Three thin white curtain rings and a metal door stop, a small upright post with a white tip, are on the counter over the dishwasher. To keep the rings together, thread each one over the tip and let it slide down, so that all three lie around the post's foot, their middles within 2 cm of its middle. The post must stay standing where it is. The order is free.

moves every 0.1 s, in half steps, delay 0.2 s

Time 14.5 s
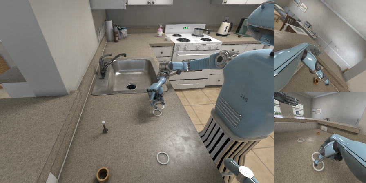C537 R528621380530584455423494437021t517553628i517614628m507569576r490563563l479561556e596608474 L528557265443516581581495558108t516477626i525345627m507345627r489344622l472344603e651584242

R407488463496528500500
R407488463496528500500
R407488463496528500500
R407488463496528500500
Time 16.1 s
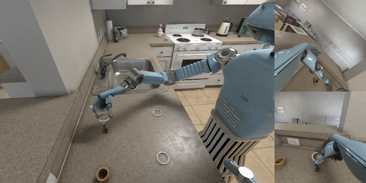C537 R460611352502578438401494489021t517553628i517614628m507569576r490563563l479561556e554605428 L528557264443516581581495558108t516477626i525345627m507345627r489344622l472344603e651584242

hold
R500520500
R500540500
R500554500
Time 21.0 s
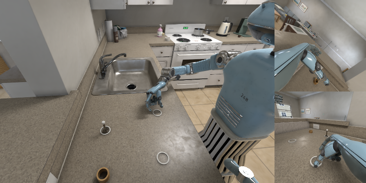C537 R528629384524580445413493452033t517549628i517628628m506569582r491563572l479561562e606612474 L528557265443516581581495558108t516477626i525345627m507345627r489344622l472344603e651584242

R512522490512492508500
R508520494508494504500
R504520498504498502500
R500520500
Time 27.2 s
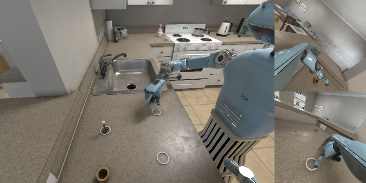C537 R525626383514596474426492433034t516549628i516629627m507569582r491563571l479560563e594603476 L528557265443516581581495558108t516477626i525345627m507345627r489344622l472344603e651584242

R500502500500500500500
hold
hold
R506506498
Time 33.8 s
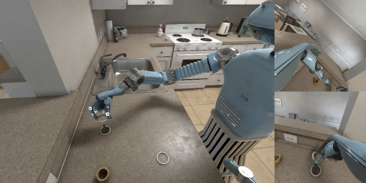C537 R459612351499586449401493491022t517554628i517615627m506569576r491563564l479562556e551602425 L528557265443516581581495558108t516477626i525345627m507345627r489344622l472344603e651584242

R500528500
R500544502
R500552502
R502554500
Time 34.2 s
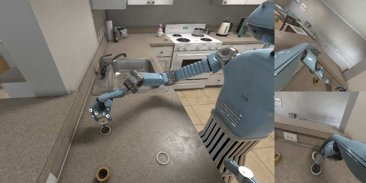C537 R459616351499586449401493491022t517554628i517615627m506569576r491563564l479562556e552604425 L528557265443516581581495558108t516477626i525345627m507345627r489344622l472344603e651584242

R502550500
R502544500t500503500m501499496
R500534500m501499497
R500522502t500501500i500499500m500500498
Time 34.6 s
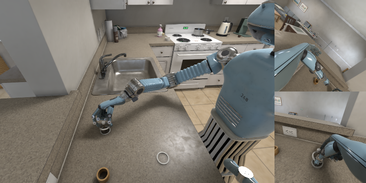C537 R459627351499586449401493491022t517554628i517615627m506569576r491563564l479562556e555609424 L528557265443516581581495558108t516477626i525345627m507345627r489344622l472344603e651584242

Rt499499500i500501500m499500500
Rt499497500i500502500
Rt499495500i500504500
Rt499497500i500508500m501500501r500500502l500500501
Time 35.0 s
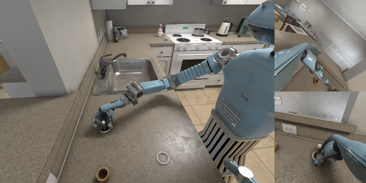C537 R459631351499586449401493491023t518553628i517615628m506569576r491563564l479562556e557611424 L528557265443516581581495558108t516477626i525345627m507345627r489344622l472344603e651584242

Rt499502500i500507500m501500502r500499504l500500502
Rt499504500m501501503r500499504
Rr500499504l501500502
Rr500500503l501500502
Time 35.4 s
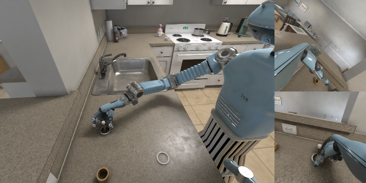C537 R459631351499586449401493491028t517551628i517623628m506569578r491563567l478562558e557611424 L528557265443516581581495558108t516477626i525345627m507345627r489344622l472344603e651584242

Rm500500502l501500502
Rr500501502l500500502
Rl500500502
Rt499499500i500502500
R500488500t499496500i500505500l501500501
R500468500m501499502l501499501
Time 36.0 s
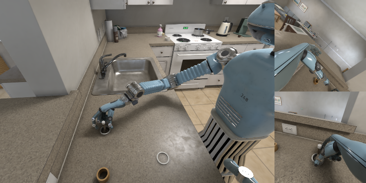C537 R459631351499586449401493491027t517553628i517624628m506570579r491563571l479561561e557611424 L528557265443516581581495558108t516477626i525345627m507345627r489344622l472344603e651584242

R504444498
R512428494500498500500
R530434485500488498500
R553452472500474498500m500500501e495482524
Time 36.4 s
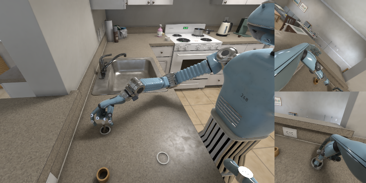C537 R460622351498586449401493491033t517550628i517628628m507569580r491563572l479561562e555608424 L527557265443516581581495558108t516477626i525345627m507345627r489344622l472344603e651584242

R563478466500468500500e501492528
R565500466500464500500e507502522
R563512468500464498500
R561514468498464498500
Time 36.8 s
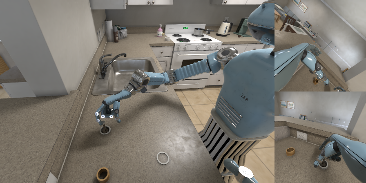C537 R471614345508586450404493472033t517549628i517629628m507569581r491563572l480561562e554605428 L528557265443516581581495558108t516477626i525345627m507345627r489344622l472344603e651584242

R559514468498464498500
R557514470498464498500
R555514470500464498500
R555514470500464498500
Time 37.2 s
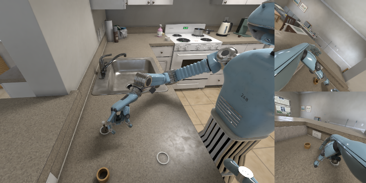C537 R485617338521586454415493448033t517549628i517629628m507569581r491563572l480561562e556606431 L528557265443516581581495558108t516477626i525345627m507345627r489344622l472344603e651584242

R557514468498464498500
R557514468498464498500
R557514468500466500500
R559514466500466500500
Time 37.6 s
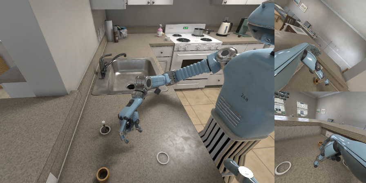C537 R498620331534586461432493427033t517549628i517629628m507569581r491563572l480561562e556607430 L528557265443516581581495558108t516477626i525345627m507345627r489344622l472344603e651584242

R563514464500466498500
R563514464500466498500
R561516466498470498500
R555516472498476498500
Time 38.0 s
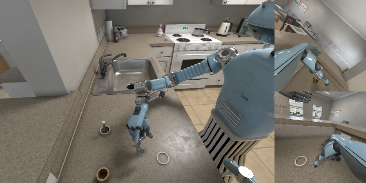C537 R512623324543586471453494412033t517549628i517629628m507569581r491563572l480561562e555608426 L528557265443516581581495558108t516477626i525345627m507345627r489344622l472344603e651584242

R543520479500484500500
R528526485
R518520491
R506508498
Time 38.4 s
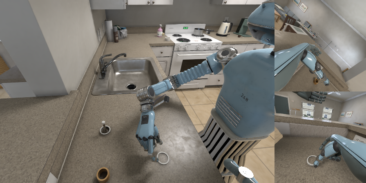C537 R523627318547586478468493406033t517549628i517629628m507569581r491563572l480561562e556611421 L528557265443516581581495558108t516477626i525345627m507345627r489344622l472344603e651584242

hold
hold
R502502500
R510512494
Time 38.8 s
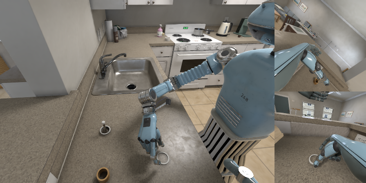C537 R525629318547585478467493406033t517549628i517629628m507569581r491563572l480561562e557612421 L528557265443516581581495558108t516477626i525345627m507345627r489344622l472344603e651584242

R518520489
R518524491
R510524496
R504520498
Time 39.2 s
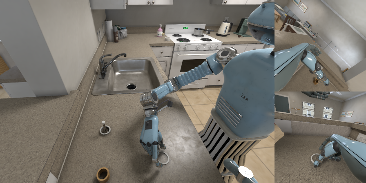C537 R527632316547585478468493406033t517549628i517629628m507569581r491563572l480561562e559614420 L528557265443516581581495558108t516477626i525345627m507345627r489344622l472344603e651584242

R502518500
R502514502500498500500
Rt498505500i499495500
R502512502500500500500
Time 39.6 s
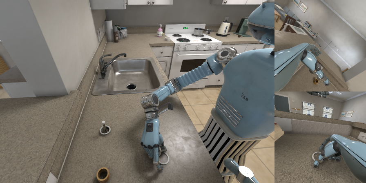C537 R528635316547585478467493406033t518549628i517629628m507569581r491563572l480561562e560616420 L528557265443516581581495558108t516477626i525345627m507345627r489344622l472344603e651584242

Rt498505500i500495500
R502512500t498505500i500495500
Ri500495500
Rt498505500i500495500
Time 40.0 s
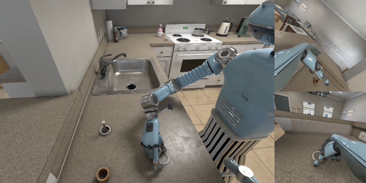C537 R528635316548585479468494405029t518551628i516623628m507569581r491563572l480561562e560615420 L528557265443516581581495558108t516477626i525345627m507345627r489344622l472344603e651584242

Rt498500500i500495500
Ri500495500
Ri500495500
Ri500495500
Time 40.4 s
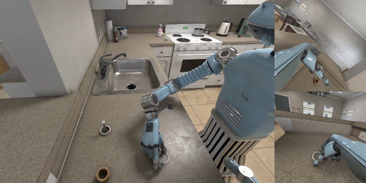C537 R528635316548585479468494405025t518551628i516617627m507569581r491563572l480561562e560615420 L528557265443516581581495558108t516477626i525345627m507345627r489344622l472344603e651584242

Ri500499500
Rt498503500i501498500m500499497r499500497l501500498
R502512500m500499496r499499496l501500496
Rt498504500m500499496
Rm500499496r500500496l500500497
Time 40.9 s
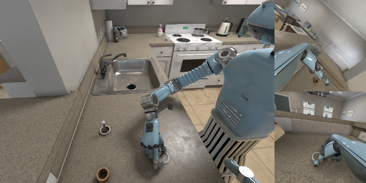C537 R528635316548585479468494405025t518550628i516614628m507569581r491563571l480561562e560615420 L528557265443516581581495558108t516477626i525345627m507345627r489344622l472344603e651584242

Rm501499496l500500497
Rm501499496r500501497
Rm501499496r500501498
R502508500r500501498
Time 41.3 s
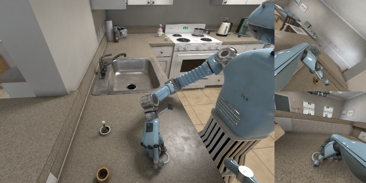C537 R528635316548585479468494405024t518551628i517614628m507568577r491562566l479561557e560615420 L528557265443516581581495558108t516477626i525345627m507345627r489344622l472344603e651584242

R502504500
R502502500
R502500500
hold
R500500500i500497500m500500496
R500498500
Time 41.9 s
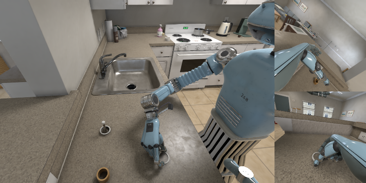C537 R528635316547585478468494405022t518552628i517613627m507568576r491563564l479561556e560615420 L528557265443516581581495558108t516477626i525345627m507345627r489344622l472344603e651584242

R500498500
R500496500
R500492500
R500482502
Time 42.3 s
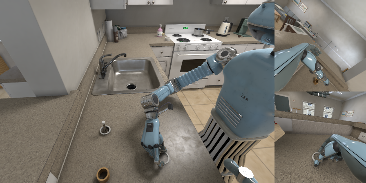C537 R528635316547585478468494406022t517552628i517613628m507569575r491563564l479561556e560615420 L528557264443516581581495558108t516477626i525345627m507345627r489344622l472344603e651584242

R500472502
R494458504500504500500
R486446510498508498500
R467444521498518498500
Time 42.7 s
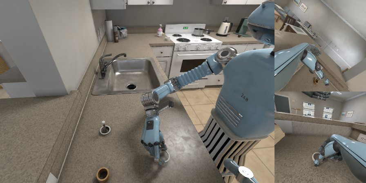C537 R528630316547585478467493406022t517552628i517613628m507569575r491563564l479561556e559614420 L528557265443516581581495558108t516477626i525345627m507345627r489344622l472344603e651584242

R449450531498528498500
R437466536496532498500
R433484540496534498500
R433494540498534498500
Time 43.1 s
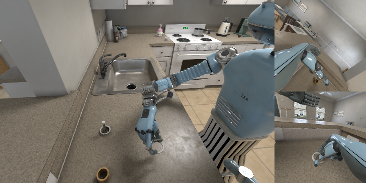C537 R519618320544584469452493412022t517552628i517613628m507569575r491563564l479561556e556610424 L528557265443516581581495558108t516477626i525345627m507345627r489344622l472344603e651584242

R437492538496534498500
R439494536496534498500
R439494536498534498500
R441494534498534498500
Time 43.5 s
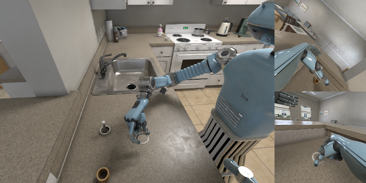C537 R504616328536582456431492428022t517552628i517613628m507569575r491563564l479561556e557610429 L528557265443516581581495558108t516477626i525345627m507345627r489344622l472344603e651584242

R441496534496536500500
R439496536496536500500
R439494536498534498500
R437494536498534498500
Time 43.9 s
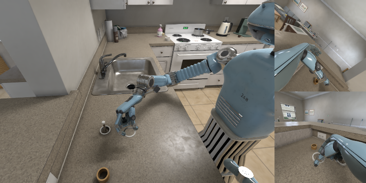C537 R490615336524581446415492449022t517552628i517613628m507569575r491563564l479561556e558610431 L528557265443516581581495558108t516477626i525345627m507345627r489344622l472344603e651584242

R435492536498534498500
R437492534498532498500
R441494532498528500500
R447496528498524500500
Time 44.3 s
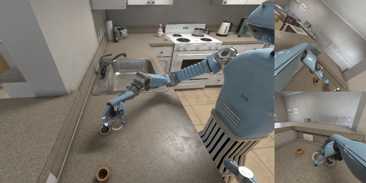C537 R475613344512579440404493472022t517552628i517613628m507569575r491563564l479561556e557609430 L528557265443516581581495558108t516477626i525345627m507345627r489344622l472344603e651584242

R453496525500518500500
R459494521500510500500
R467496517
R482498511
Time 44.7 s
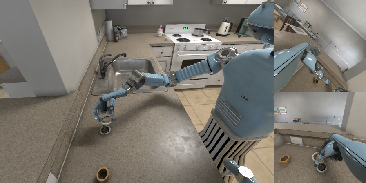C537 R463612349503578438401494487022t517552628i517613628m507569575r491563564l479561556e555607427 L528557265443516581581495558108t516477626i525345627m507345627r489344622l472344603e651584242

hold
R500498500500502502500
hold
hold
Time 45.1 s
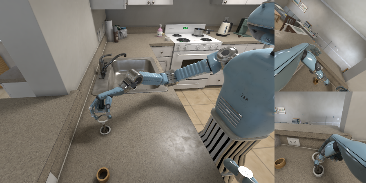C537 R459612351502578438401494488022t517552628i517613628m507569575r491563564l479561556e554605426 L528557265443516581581495558108t516477626i525345627m507345627r489344622l472344603e651584242

R500518500
R500536500
R500548500
R500550500
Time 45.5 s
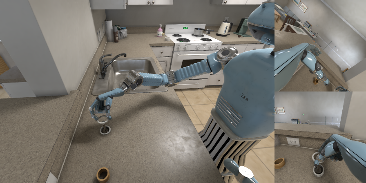C537 R459615351502578438401493489022t517552628i517613628m507569575r491563564l479561556e554606426 L528557265443516581581495558108t516477626i525345627m507345627r489344622l472344603e651584242

R502548500
R502544500
R500536500
R500528502t500502500
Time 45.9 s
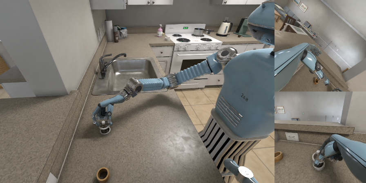C537 R459625351502578438401493489022t517552628i517613628m507569575r491563564l479561556e557610425 L528557265443516581581495558108t516477626i525345627m507345627r489344622l472344603e651584242

R500514502t500501500i500499500m500500499
R500504500t500499500i500501500m500499500
Rt499496500i500503500m500499500
Rt499495500i500505500m500500499
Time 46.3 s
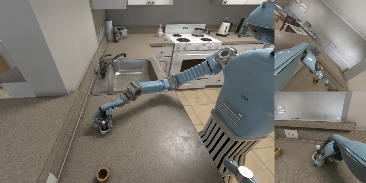C537 R459630351502578438401493489022t518553628i517613628m506569575r491563564l479561556e558613424 L528557265443516581581495558108t516477626i525345627m507345627r489344622l472344603e651584242

Rt499498500i500510500m500500501r500500502l500500502
Rt499503500m501501503r500499504l501499503
Rt499505500r500500506l501500505
Rm501501503r499501504l501500503
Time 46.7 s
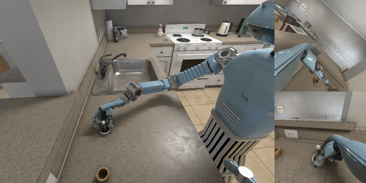C537 R459630351502578438401493489030t518549628i516621628m506568577r491563565l479561557e558613424 L528557265443516581581495558108t516477626i525345627m507345627r489344622l472344603e651584242

Rr499500503l501500502
Rm500500502r500500502l501500502
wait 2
R502482502t498488499i499513499m500500502e494490508
R500462504t499481499i500520500
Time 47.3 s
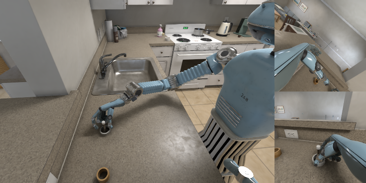C537 R459630351502578438401493489027t518553628i517624628m507570579r491563571l479560563e558613424 L528557265443516581581495558108t516477626i525345627m507345627r489344622l472344603e651584242

R500444512t499484499
R499436522m500499501
R497428536
R495426550
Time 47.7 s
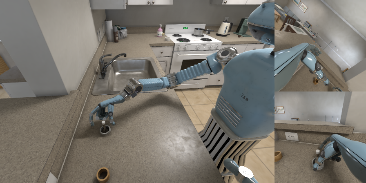C537 R459623352501578438401493489052t517537627i516642628m507570581r491563572l479560563e557610426 L528557265443516581581495558108t516477626i525345627m507345627r489344622l472344603e651584242

R492432560
R492442560
R494450556
R495456550
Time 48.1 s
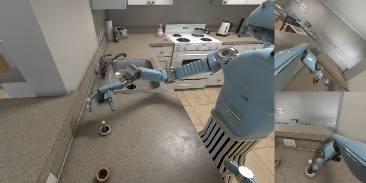C537 R458608362501578438401493489055t516535627i516644628m507569581r491563572l479560563e554603433 L528557265443516581581495558108t516477626i525345627m507345627r489344622l472344603e651584242

R495460542
R497468534
R499482520
R500494506
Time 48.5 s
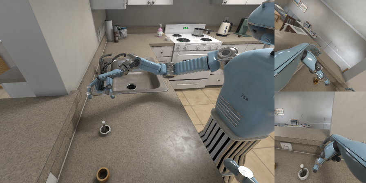C537 R456598373502578438401493489055t516535627i516644628m507569581r491563572l479560563e554597439 L528557265443516581581495558108t516477626i525345627m507345627r489344622l472344603e651584242

hold
hold
hold
hold
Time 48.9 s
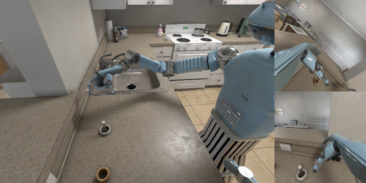C537 R456595376502578438401493489055t516535627i516644628m507569581r491563572l479560563e553596440 L528557265443516581581495558108t516477626i525345627m507345627r489344622l472344603e651584242

hold
hold
hold
hold
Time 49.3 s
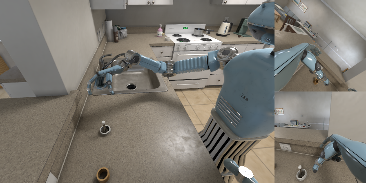C537 R456595376502578438401493489055t516535627i516644628m507569581r491563572l479560563e553596440 L528557265443516581581495558108t516477626i525345627m507345627r489344622l472344603e651584242

hold
hold
hold
hold
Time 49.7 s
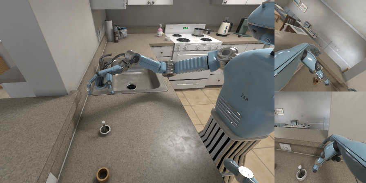C537 R456595376502578438401493489055t516535627i516644628m507569581r491563572l479560563e553596440 L528557265443516581581495558108t516477626i525345627m507345627r489344622l472344603e651584242

done
